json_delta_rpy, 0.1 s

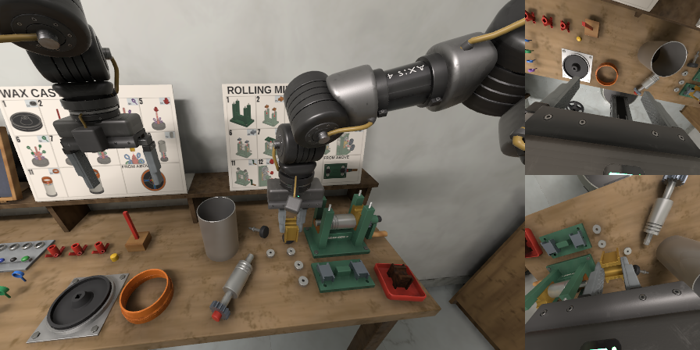R 464 -107 156, 0 0 -100, 5 100 0, 30. L 486 227 293, 0 0 -100, 0 -100 0, 110. Base. Camera 140 -9 498, 85 -8 -52, -10 -100 0

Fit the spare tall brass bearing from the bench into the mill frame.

{"right": {"position": {"x": 10.8, "y": -16.8, "z": 15.1}, "rotation": {"roll": 0.1, "pitch": 0.1, "yaw": 0.6}, "grip": 0.00}}
